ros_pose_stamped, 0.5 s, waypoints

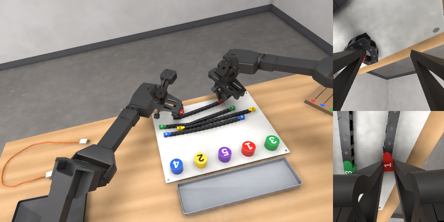R 554 -171 16, 11 3 -99, 95 29 11, 12. L 581 38 21, 33 -31 -89, 72 69 3, 66. Camera 1 141 635, 68 -11 -72, -29 -95 -13
right_pose: {position: {x: 0.5540, y: -0.1705, z: 0.0161}, orientation: {x: 0.593, y: 0.803, z: 0.045, w: 0.034}}
right_gripper: {position: 0.0115}
left_pose: {position: {x: 0.5813, y: 0.0383, z: 0.0205}, orientation: {x: 0.386, y: 0.893, z: -0.078, w: 0.218}}
left_gripper: {position: 0.0660}

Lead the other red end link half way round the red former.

right_pose: {position: {x: 0.5544, y: -0.1710, z: 0.0160}, orientation: {x: 0.601, y: 0.798, z: 0.045, w: 0.034}}
right_gripper: {position: 0.0090}
left_pose: {position: {x: 0.5819, y: 0.0395, z: 0.0216}, orientation: {x: 0.388, y: 0.892, z: -0.077, w: 0.218}}
